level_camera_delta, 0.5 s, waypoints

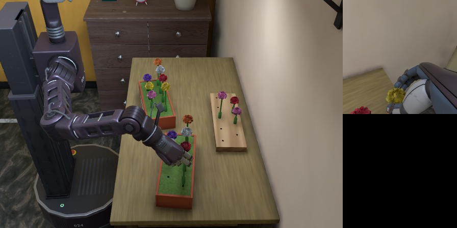R 41 757 686, 43 83 36, 63 1 -77, 29, tips 13 19 105, 20 60 105, 5 62 105, -8 35 51, -18 33 47. Base. Camera 965, 0 65 76, 100 0 0

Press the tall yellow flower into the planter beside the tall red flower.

R500505500500500500485t500510498i500496500m500495499r500500500l500500500 B500500500
